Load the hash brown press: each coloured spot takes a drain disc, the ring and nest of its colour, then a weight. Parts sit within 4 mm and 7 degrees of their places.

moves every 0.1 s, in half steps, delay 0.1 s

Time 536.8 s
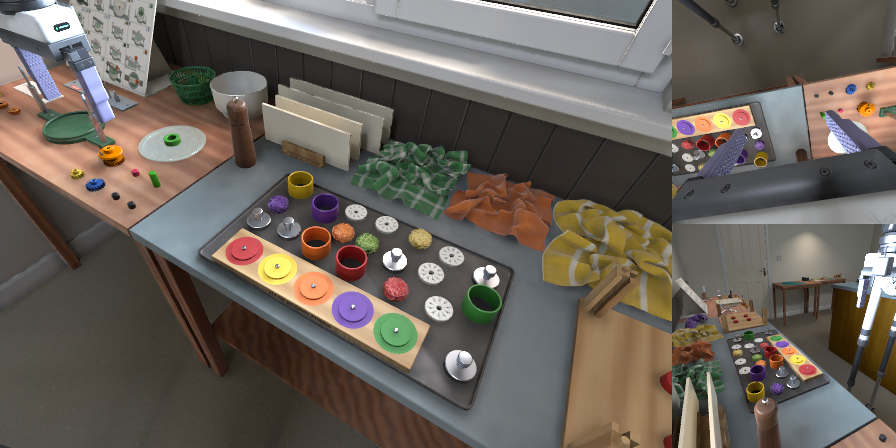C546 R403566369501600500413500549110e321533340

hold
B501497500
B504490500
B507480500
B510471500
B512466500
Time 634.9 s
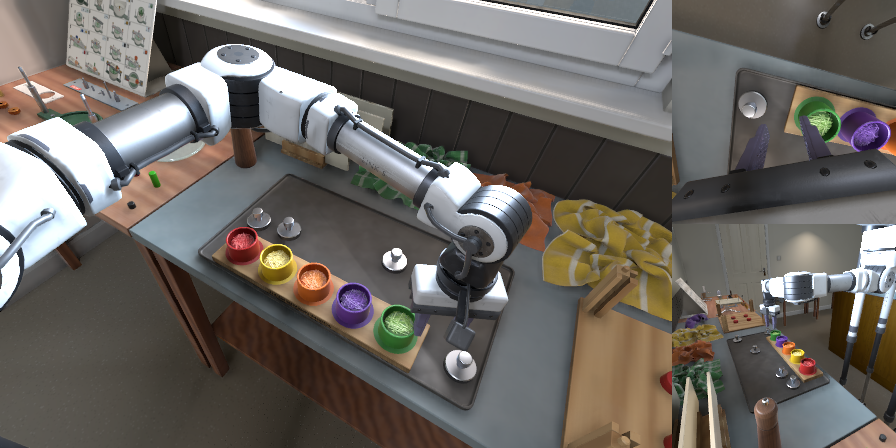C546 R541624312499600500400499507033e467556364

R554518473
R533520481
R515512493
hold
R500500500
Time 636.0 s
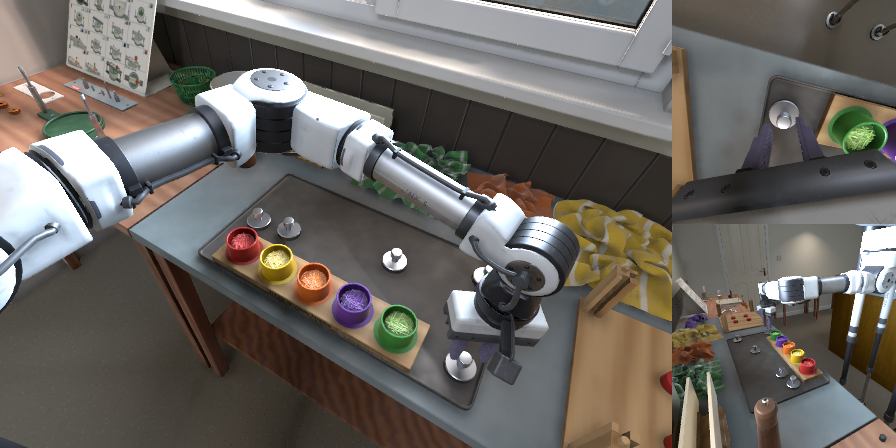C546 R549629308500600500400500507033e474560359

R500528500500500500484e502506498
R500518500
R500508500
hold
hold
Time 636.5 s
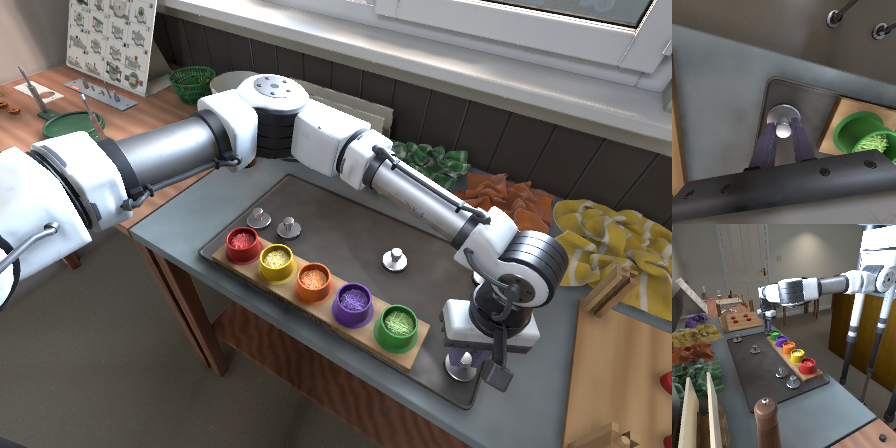C546 R549633308500600500400500507021e475562358

hold
R500502500500500500495
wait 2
R498478500
R493452503
R478432514
R459428522
R437438532
R424454541e429466546
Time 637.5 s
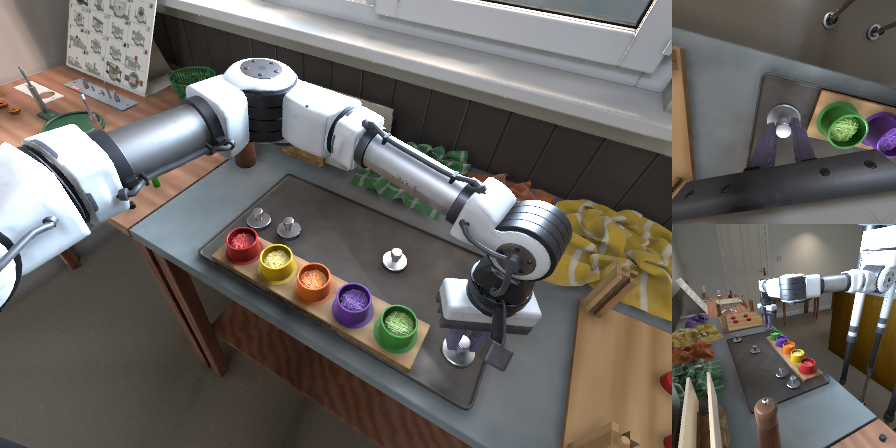C546 R543620311500600500400500507021e467555364

R420476542e423474545
R428492538e428490538
R446506527e446504527
R467508519e468504514
R485508507e485504507
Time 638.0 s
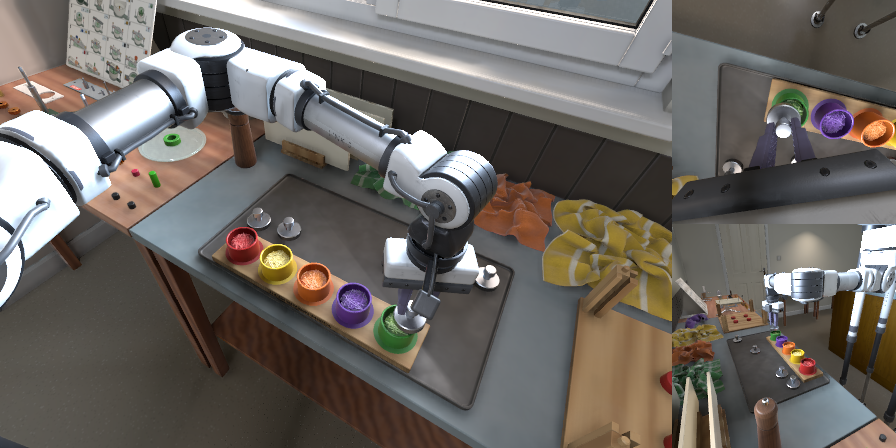C546 R527616320500600500400500507021e452553372

Re498496500
R500500500
hold
hold
R500504500
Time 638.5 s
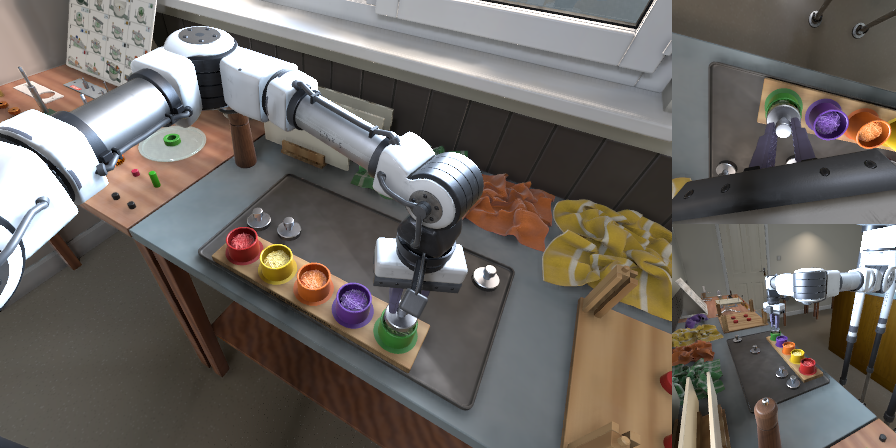C546 R525618321500600500400500507021e451553373

R500512500
R500518500
R500520500
R500516500
R500512500500500500512
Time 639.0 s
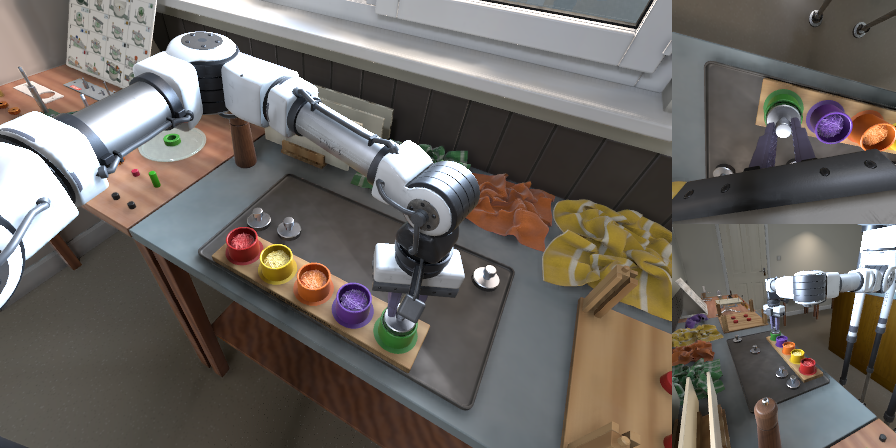C546 R525621321500600500400500507021e451555373

R500506500
hold
hold
hold
hold
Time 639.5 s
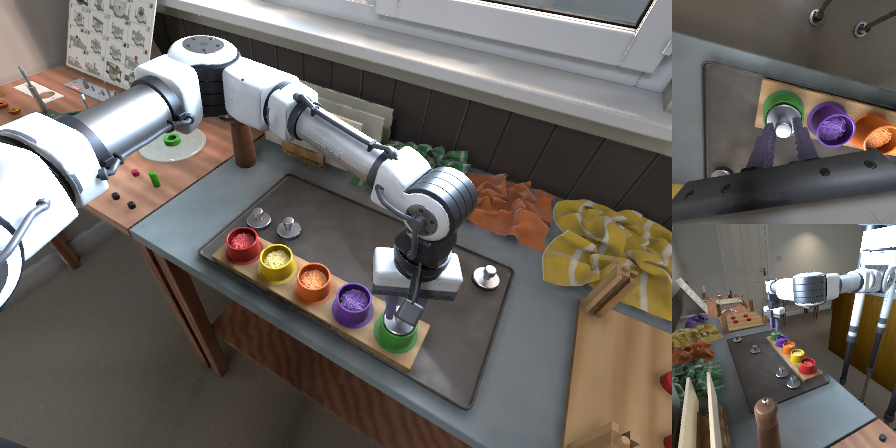C546 R525623321500600500400500507032e451555373

hold
hold
R502478502
R507460505
R521456514
R537468522
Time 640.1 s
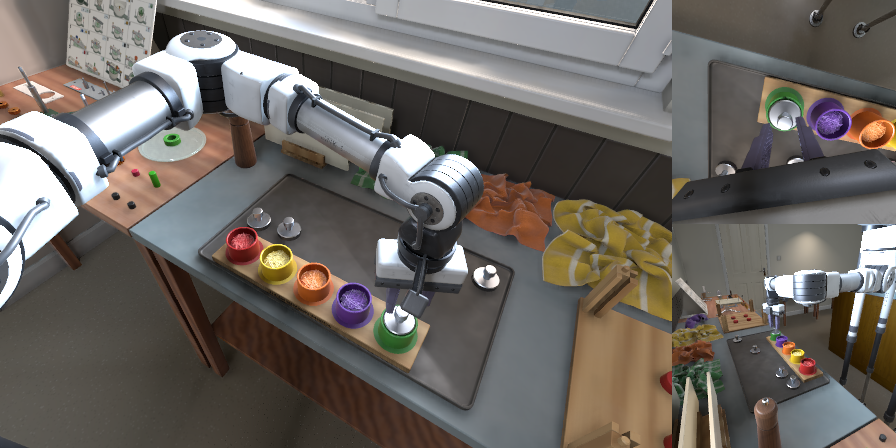C546 R526618322500600500400500507033e451554373

R557482534e528486487
R571496543
R579508550
R579516550
R581522550e550514472
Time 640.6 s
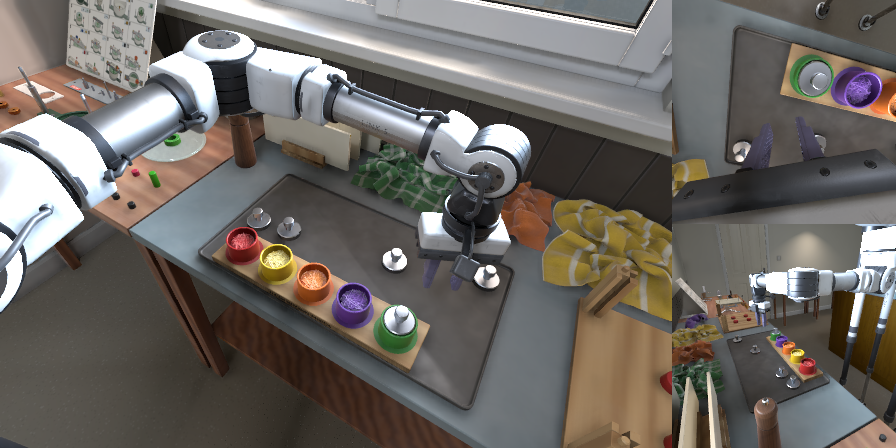C546 R544616333500600499400500507033e461553368

R581526550e551512470
R581530550e556512463
R581532550
R574530547
R565528541
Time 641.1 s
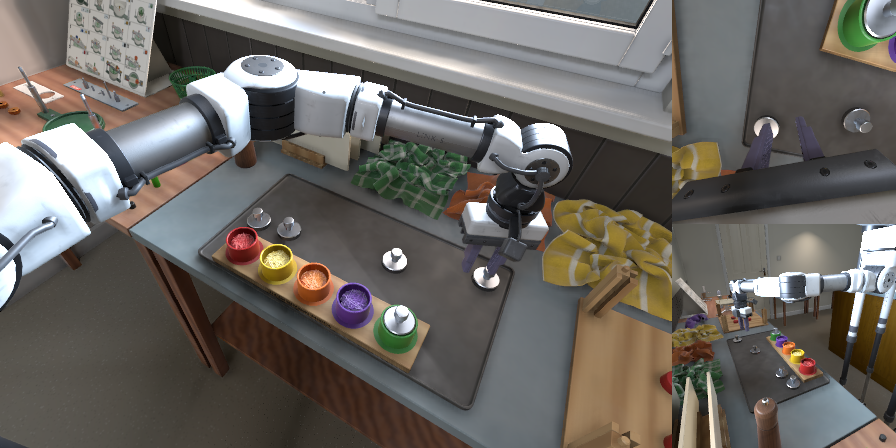C546 R564623346499600499400500507033e475558358

R548524529
R530520519
R514512510
R505504503502500500500
hold
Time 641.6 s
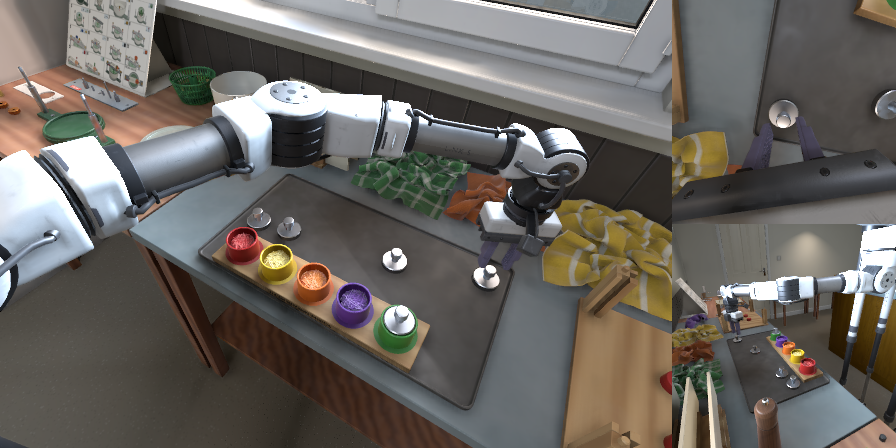C546 R572627350500600499400500507033e481561352

R500500500
R500502500
R500514500
R500526500
R500530500
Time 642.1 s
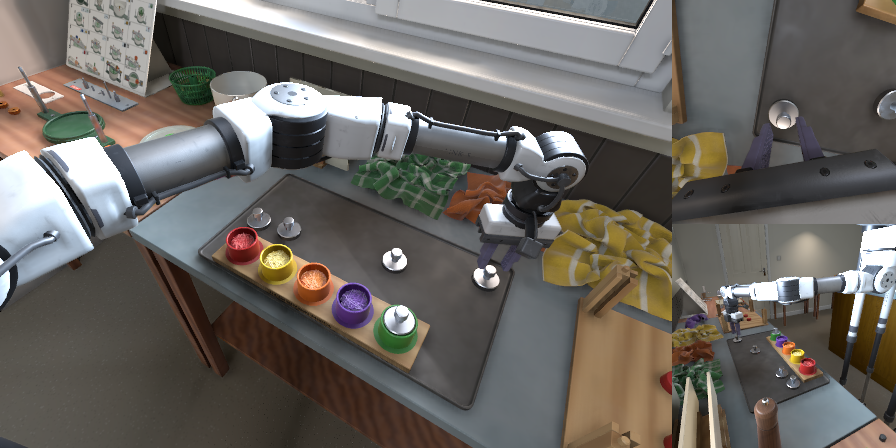C546 R572629350500600500400500507033e482562352

R500526500500500500484
R500518500
hold
hold
R500500500
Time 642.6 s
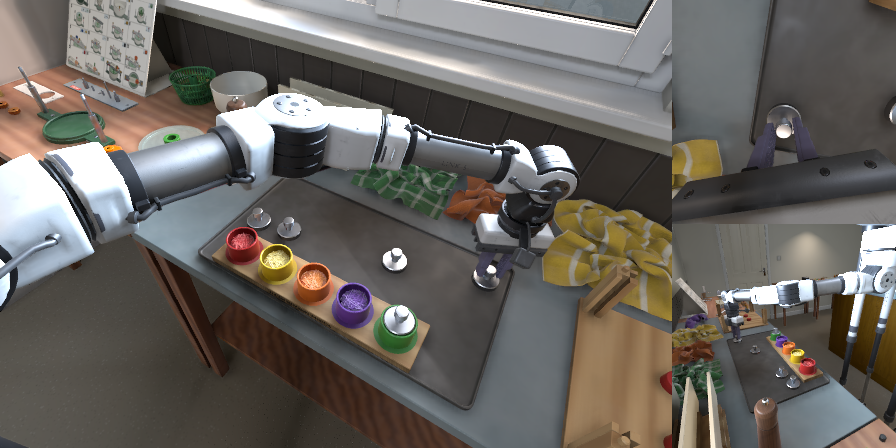C546 R572633350500600500400500507021e482564351

hold
hold
R500500500500500500495
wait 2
R498492498
R491484498e492484510
R477474494
R457470488
R433468482
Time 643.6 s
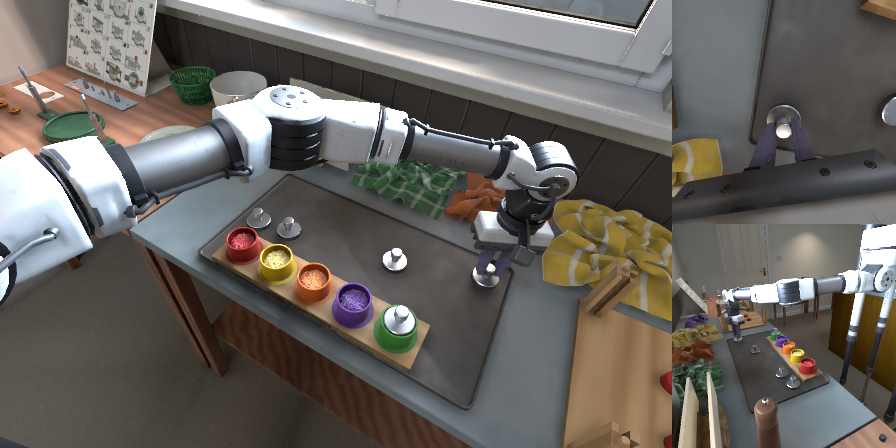C546 R570631350500600500400500507021e480562354

R418466477e428478560
R409466472e423476555
R405468471e426478549
R405468473e425474545
R403476472498500500500e424486539
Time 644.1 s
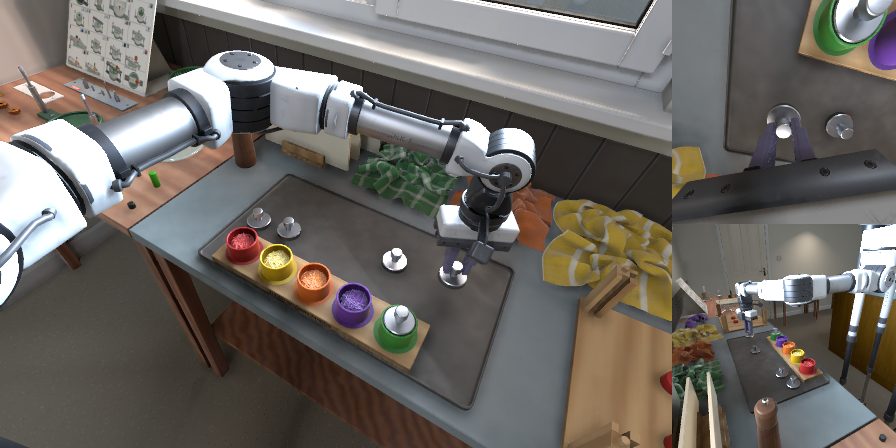C546 R549622344500600501400500507021e462557368

R405474471
R405476471e430484528
R405484471e433486523
R405490473e429490522
R412496476e436492516
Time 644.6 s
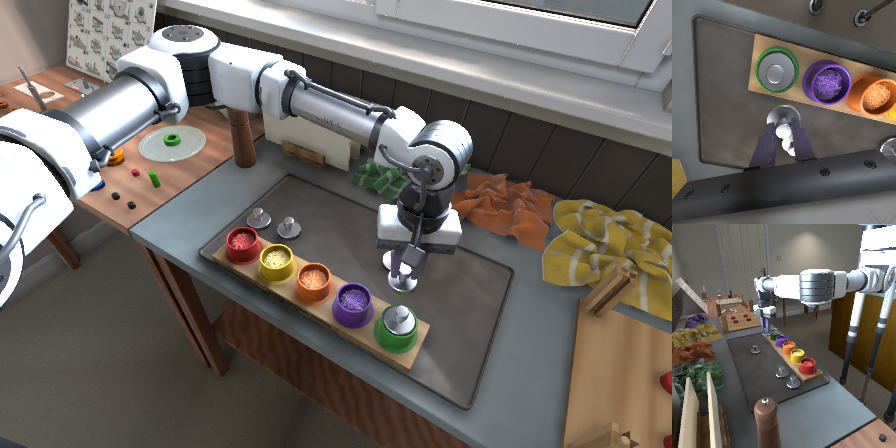C546 R522617336501600500400501507021e439553377

R425498478
R446502482
R466502490
R483502495
hold
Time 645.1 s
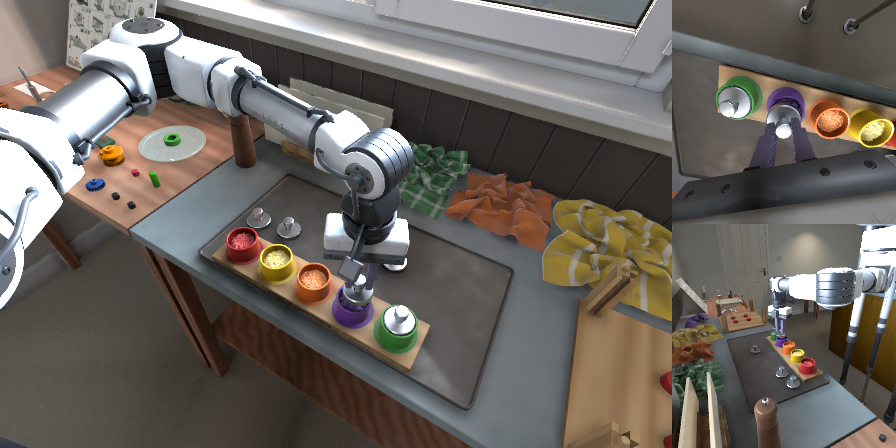C546 R507618332500600500400500507021e430552379

hold
hold
R502504500
R502512500
R500518500
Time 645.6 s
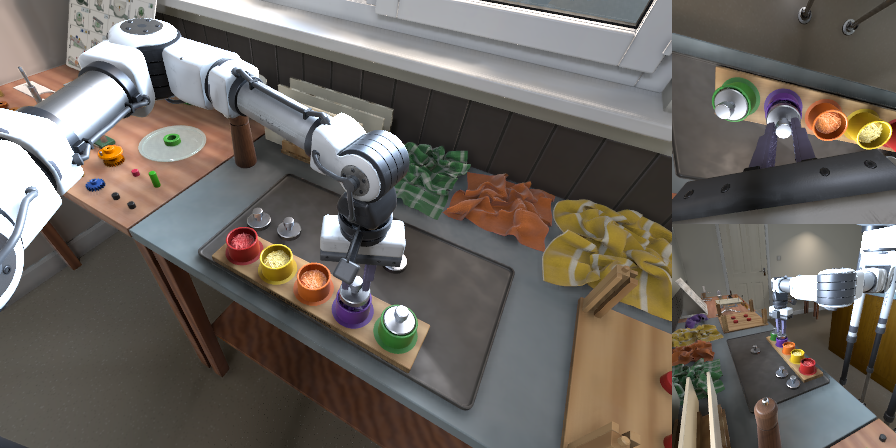C546 R507619332500600500400500507021e430553379

R500520500
R500516500
R500514500500500500512
hold
hold
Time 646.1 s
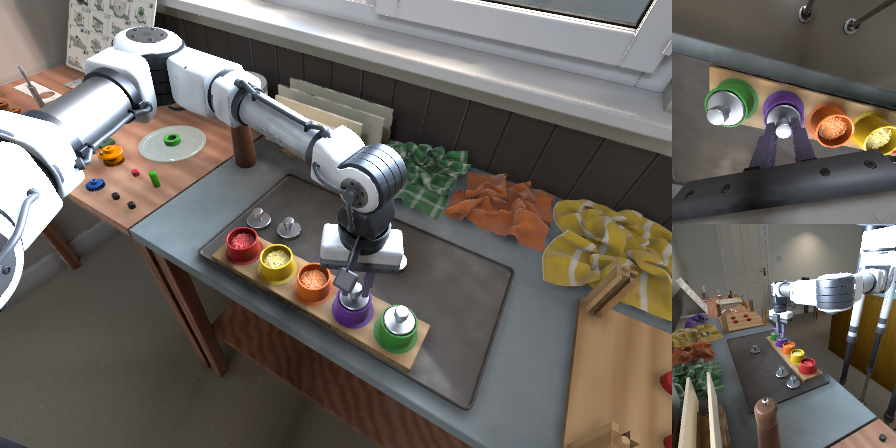C546 R507623332500600500400500507024e430555379

R500504500
hold
hold
R502476502
R505456507e496472501
R514456520
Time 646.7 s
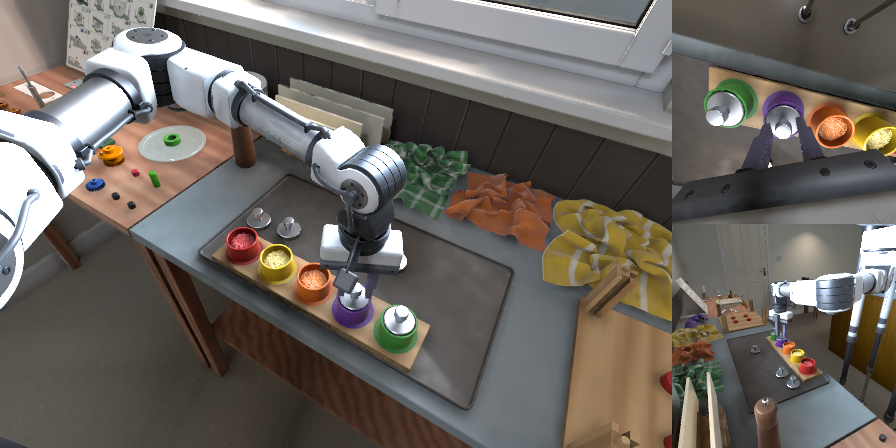C546 R507620332500600500400500507033e430553379

R527472534
R541492553
R551510566
R555524573e526510495
R557532573e529512494
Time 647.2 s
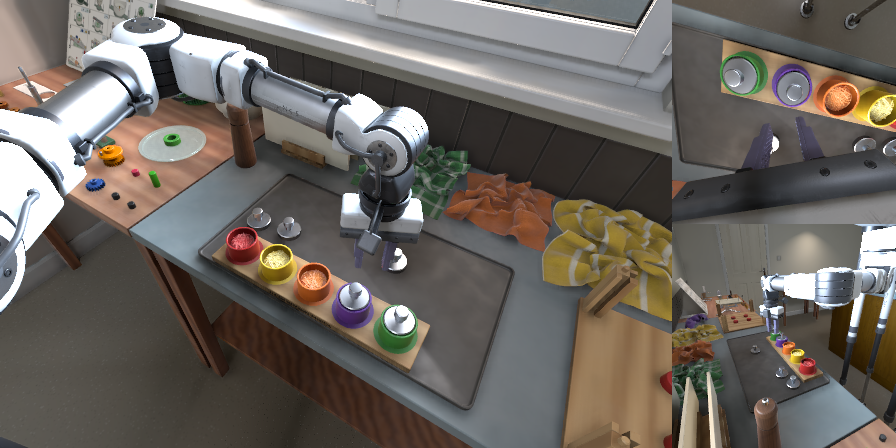C546 R517617344500600500400500507033e434553378

R554536569e529518494
R546540560
R533536545
R521530526
R510516512
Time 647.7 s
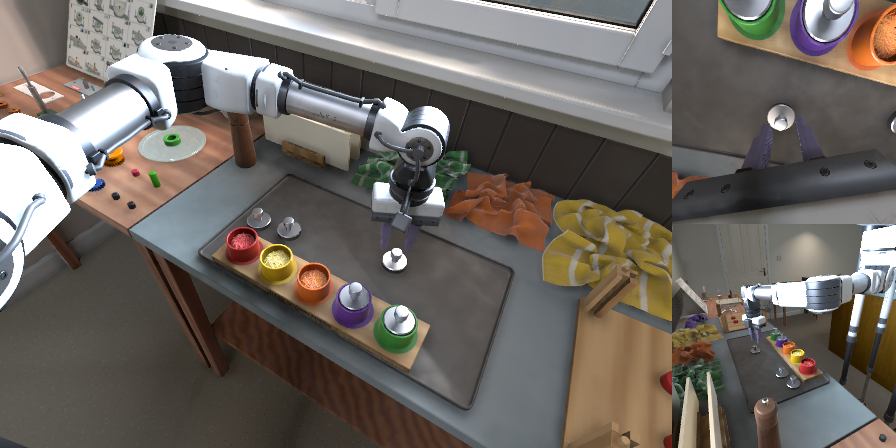C546 R528626359500600499400500507033e440558377

R503506504
hold
hold
R500512500
R500524500
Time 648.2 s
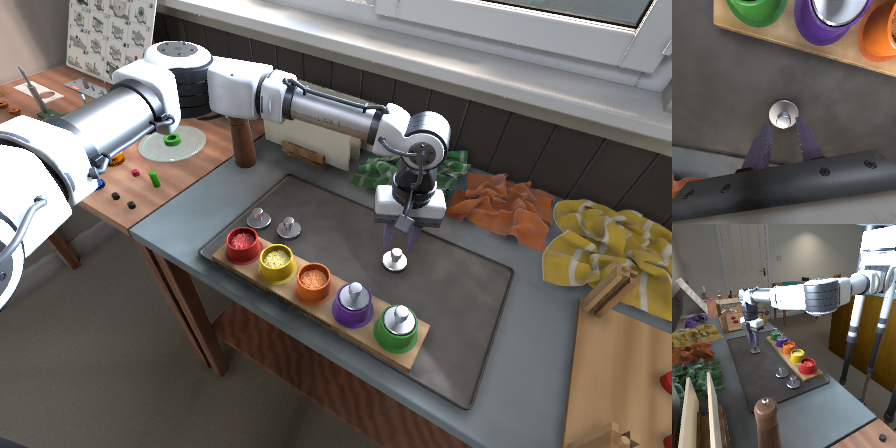C546 R529627360500600500400500507033e440559377

R500530500
R500528500500500500484e502506500
R500518500e500500500
R500508500
hold
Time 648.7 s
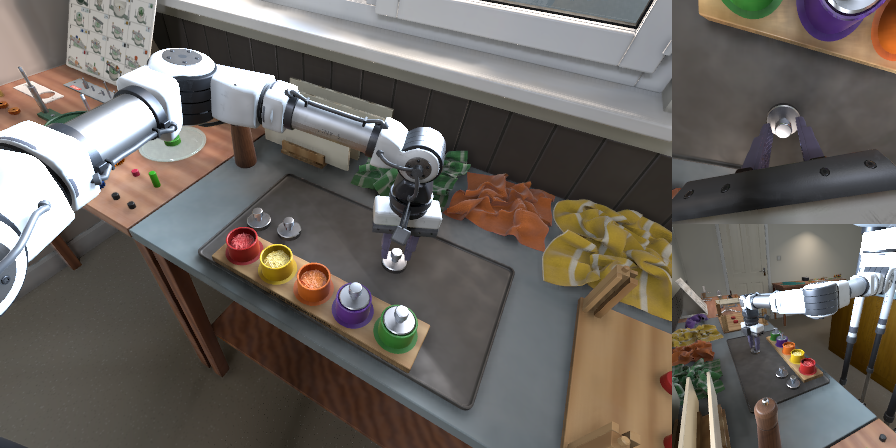C546 R529633360500600500400500507033e441561376

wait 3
R500500500500500500495
hold
hold
R498490500
R493478497
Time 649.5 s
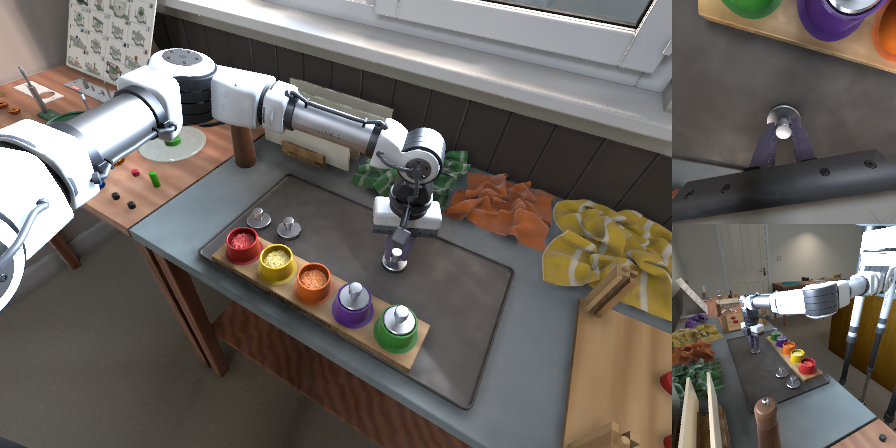C546 R529634360500600500400500507021e441561376

R480466492
R464460482
R444456474
R429456467e439472514
R422458464
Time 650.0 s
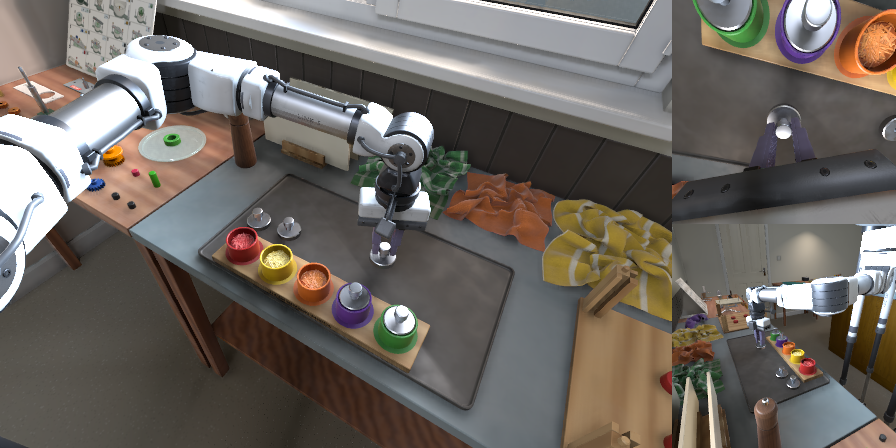C546 R518624355500600500400500507021e430556379

R420462462
R418472463e434480504
R420478462e433480502
R426488465e441490499
R435496470e447496500
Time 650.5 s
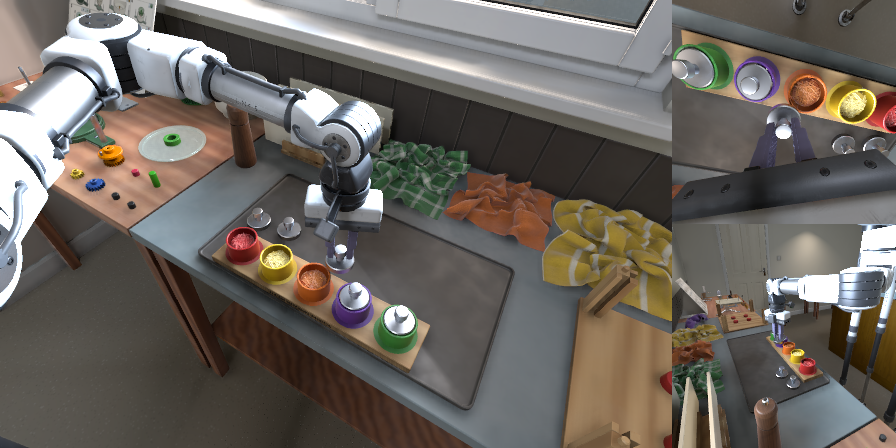C546 R499617346500600500400500507021e417552380

R451502479e461500497
R471502485e476498501
R486504490498500500500
hold
hold
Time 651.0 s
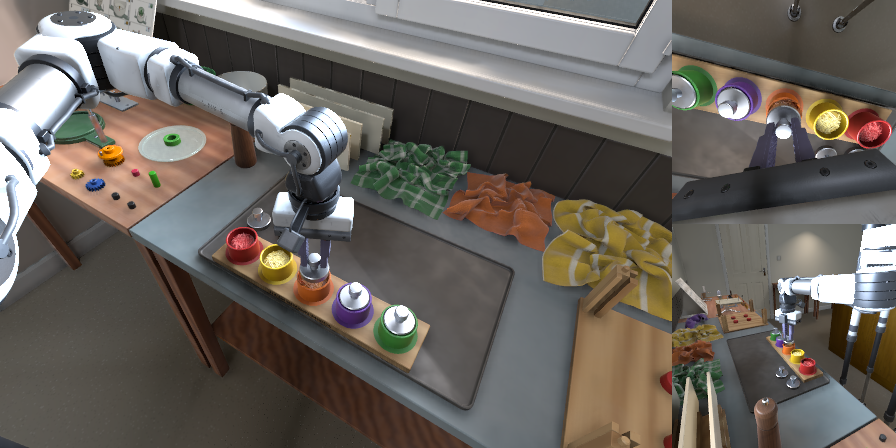C546 R490618342500600500400500507021e408552379

hold
R500504502
R500512502
R500518500
R500520500
R500516500
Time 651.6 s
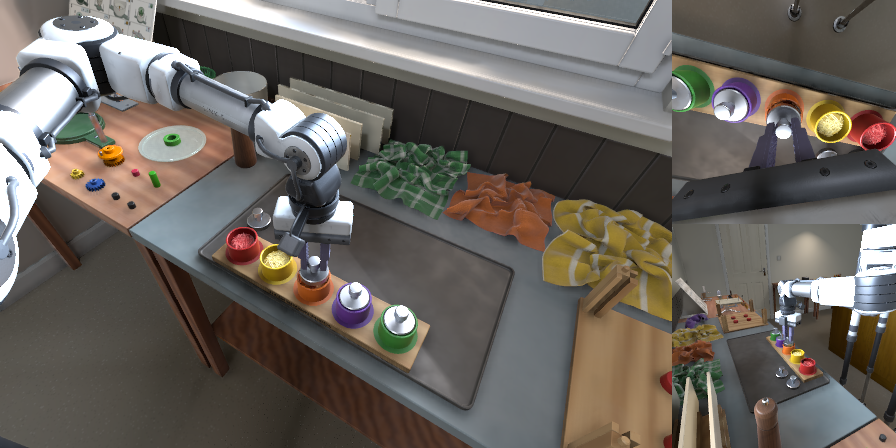C546 R490620342500600500400500507021e408553379

R500512500500500500512
hold
R498502500
hold
hold
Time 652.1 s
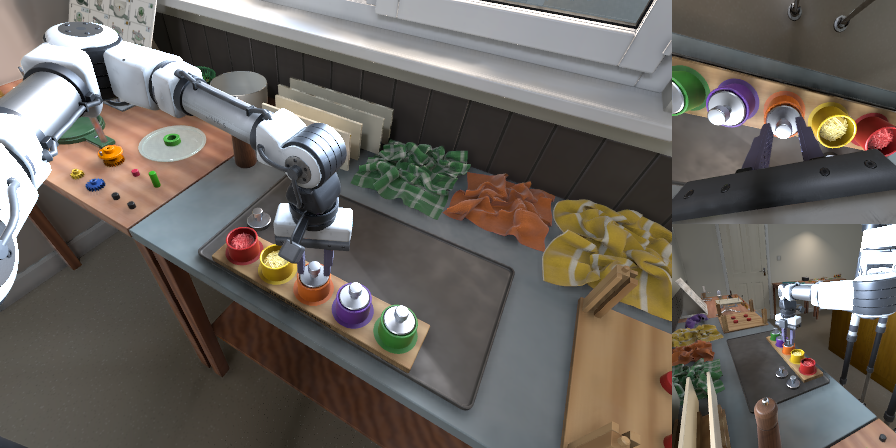C546 R490623342500600500400500507033e408555380

hold
R500478502
R498458509
R491456526
R482472544
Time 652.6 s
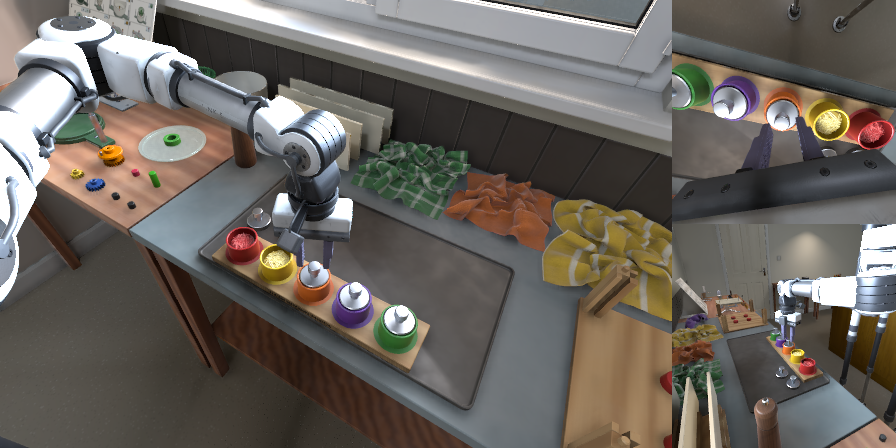C546 R489617344500600500400500507033e405552379

R472492568
R465510586
R461524597
R461532597
R464536590
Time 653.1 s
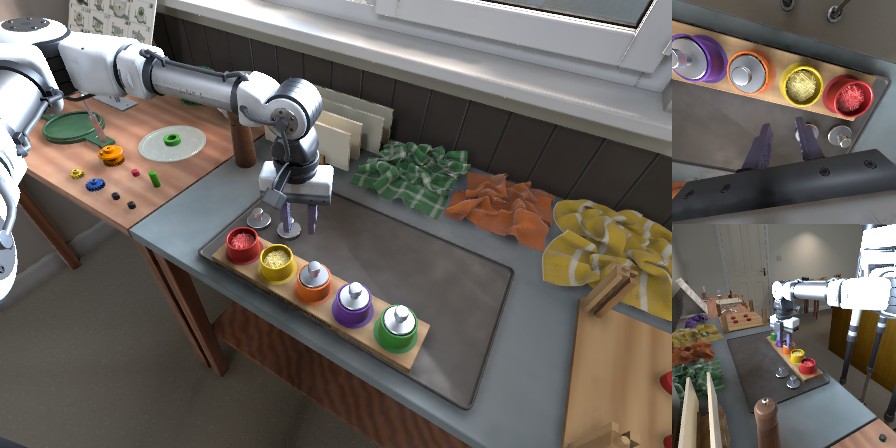C546 R480620366500600499400500507033e390554376

R470538579
R478536557
R487528537e487504496
R493516518e496500499
hold
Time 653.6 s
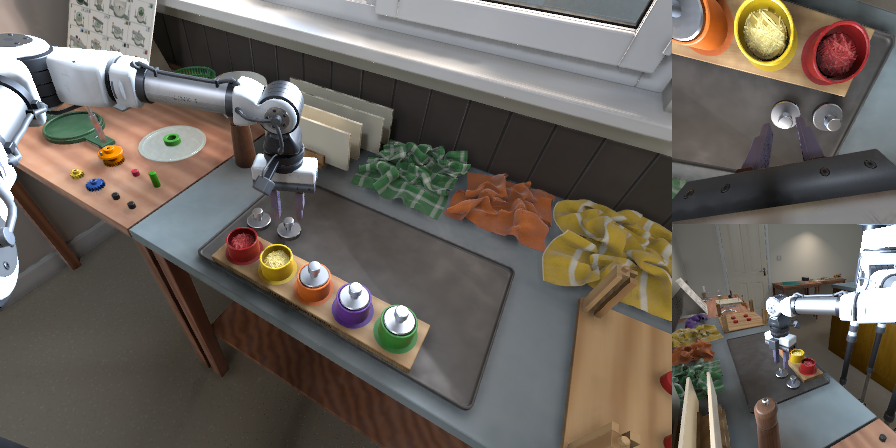C546 R475627379500600499400500507033e385557374

hold
hold
R500512500
R500524500
R500530500
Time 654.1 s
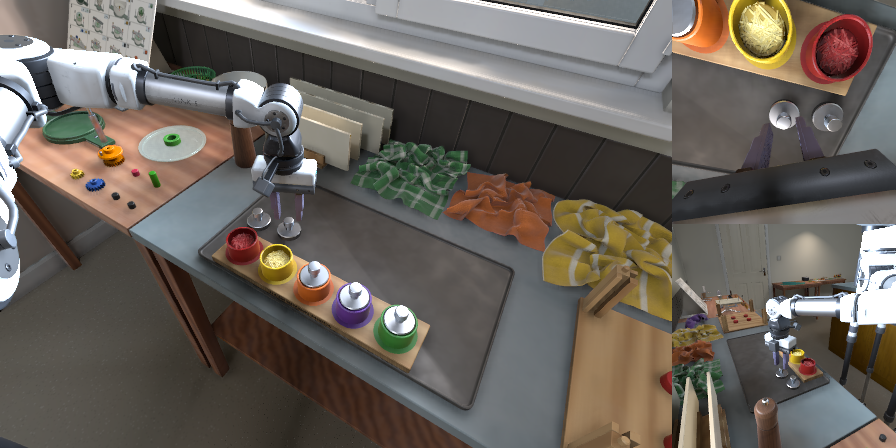C546 R475629380500600500400500507033e385558374

R500526500500500500483
R500518498
R500508498
R500502500
hold
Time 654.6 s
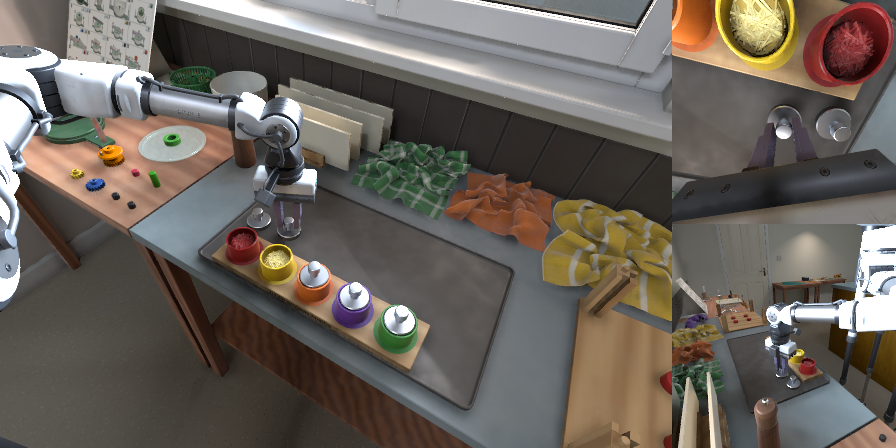C546 R475634379500600500400500507021e385561374

hold
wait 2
R498476498
R493452495e489468498
R481432485
R466428472
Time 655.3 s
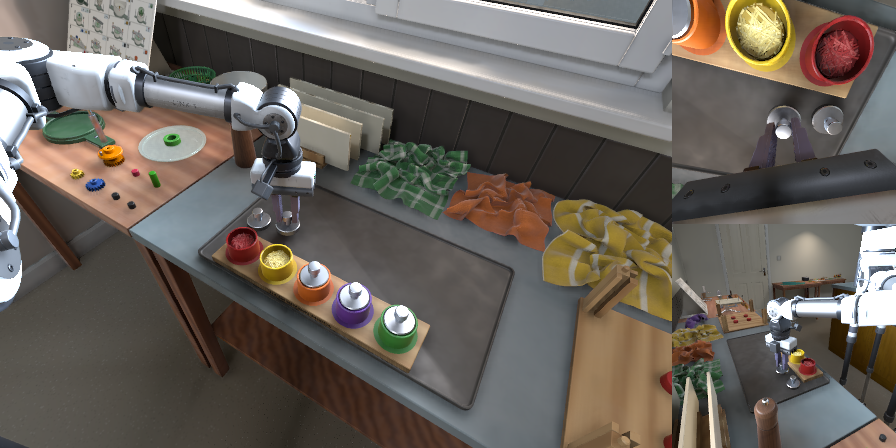C546 R474628379500600500400500507021e384558374

R449438459
R437456449
R435476445e432482464
R440492450e445490466
R456504463e456500474
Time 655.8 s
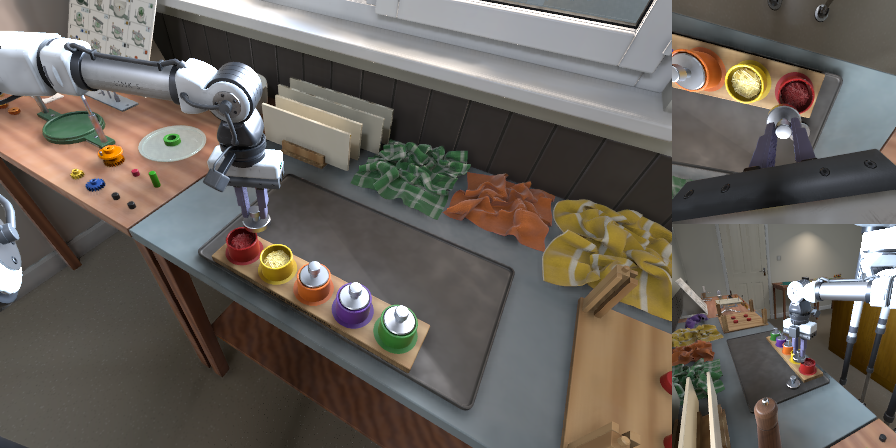C546 R460616367500600500400500507021e371551367

R473510477e472504483
R488508490e488500492
R497502496
hold
hold
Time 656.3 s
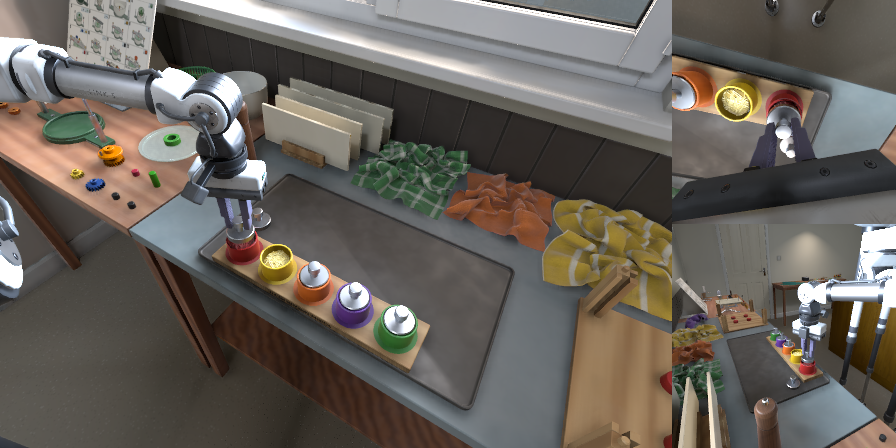C546 R455618363500600500400500507021e364551363

R500506500
R498514500
R498520500
R500520500
R500516500
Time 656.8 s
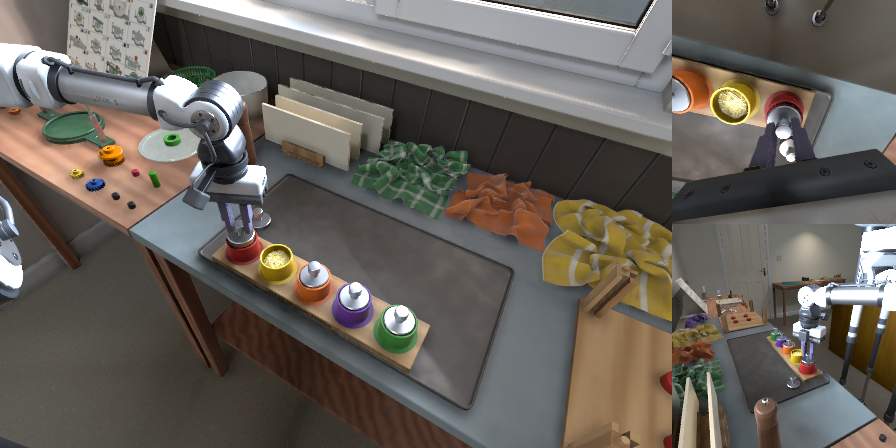C546 R455622363500600500400500507021e364553363

R500512500500500500512
R500506500
hold
hold
hold
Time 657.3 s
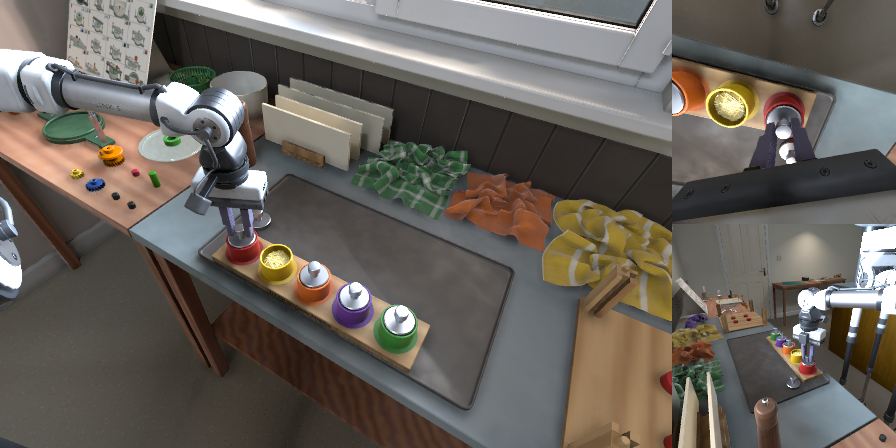C546 R455623363500600500400500507033e365554364

hold
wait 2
R502498512
R503496526
R507500549
R511504571
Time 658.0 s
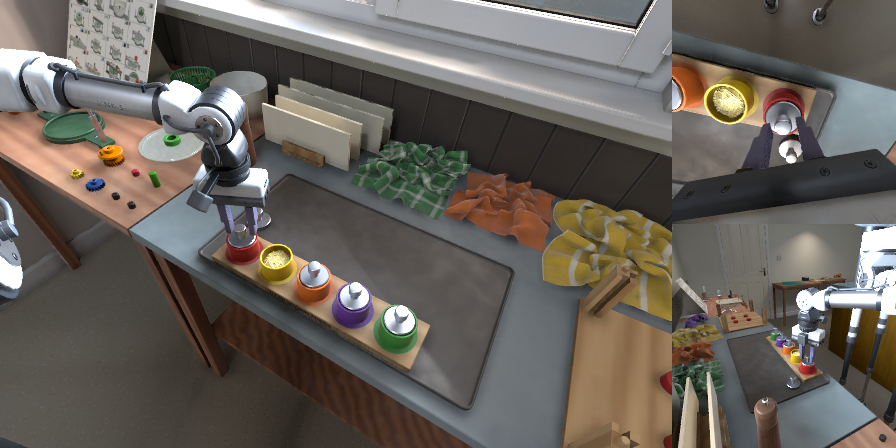C546 R455623366500600500400500507033e365554364

R514512583e517504513
R511518579e519506513
R507520560e516506511
R505520538
R503510518
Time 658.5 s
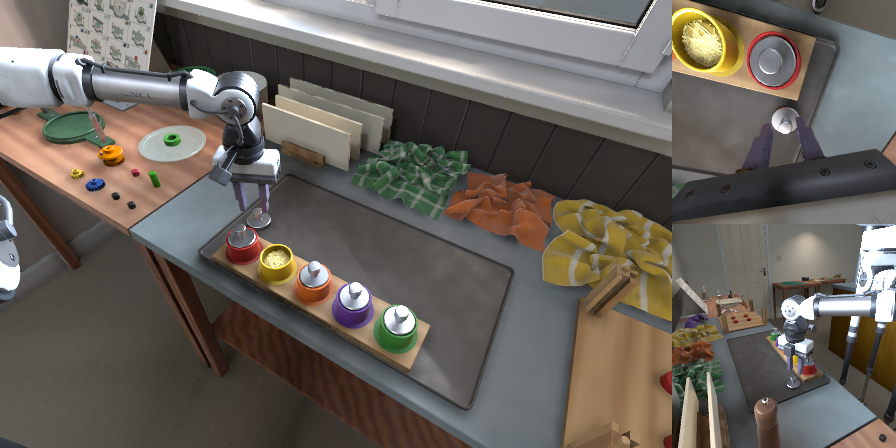C546 R457626383500600499400500507033e369556367

R501504506
hold
hold
R500512500
R500524500
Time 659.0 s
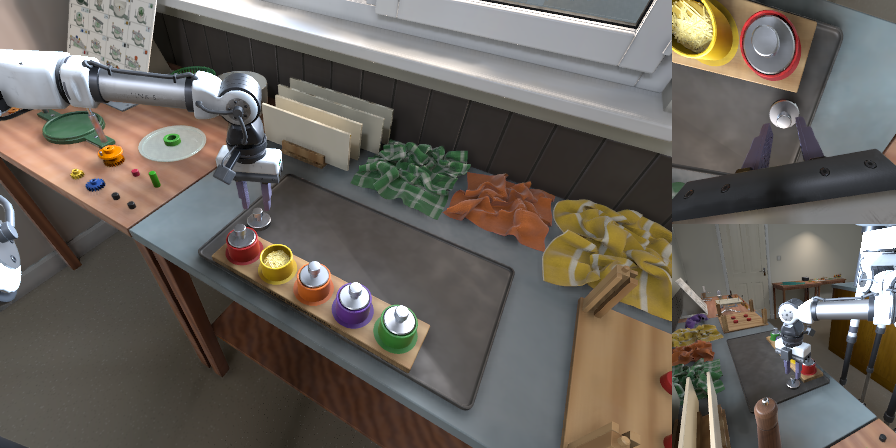C546 R458628386500600500400500507033e370557367

R500530500
R500526500500500500483
R500516500
R500508500
hold
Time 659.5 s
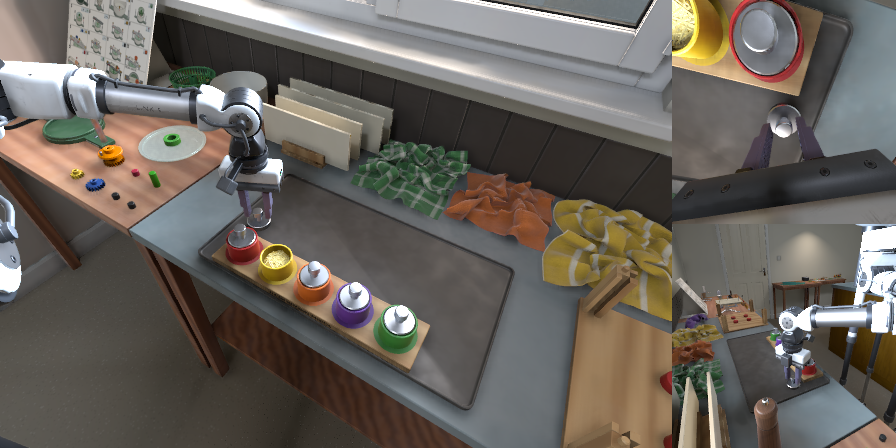C546 R458634386500600500400500507027e370560367

hold
hold
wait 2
R502476498
R502450491e498468500
R510432478
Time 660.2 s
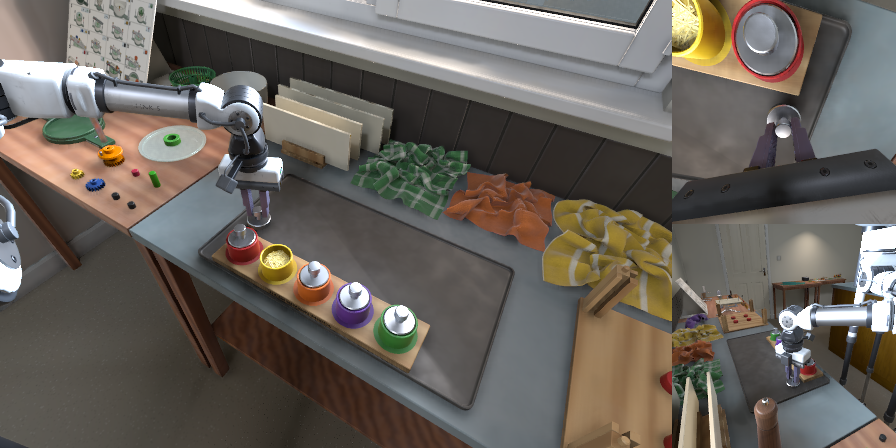C546 R458629385500600500400500507021e370558367

R517426460
R527434440
R532448423
R537470414e532480516
R536488412e538488519
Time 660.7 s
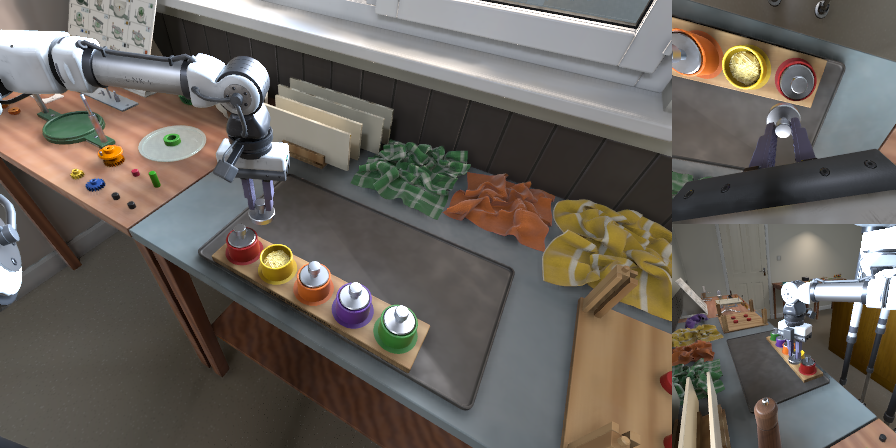C546 R465615369500600500400500507021e375550370

R533502418e545498520
R529510429e540504519
R523512449
R514512467
R507508484
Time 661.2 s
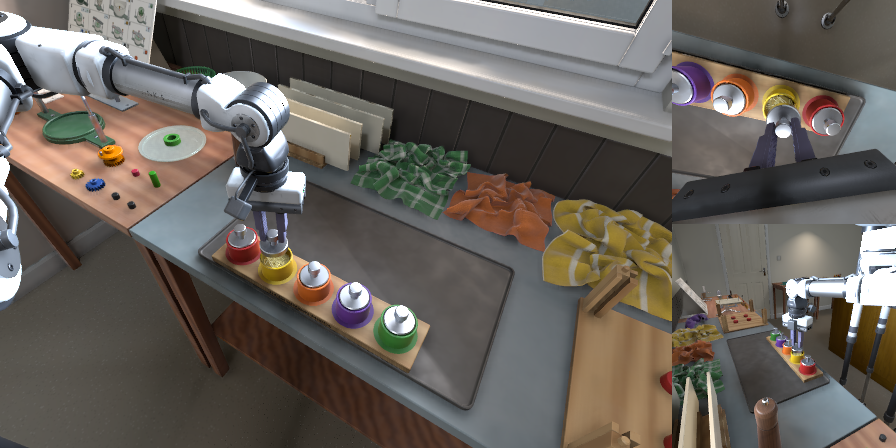C546 R472617353500600500400500507021e384551374

hold
hold
hold
R498506500
R498512500
R498518500
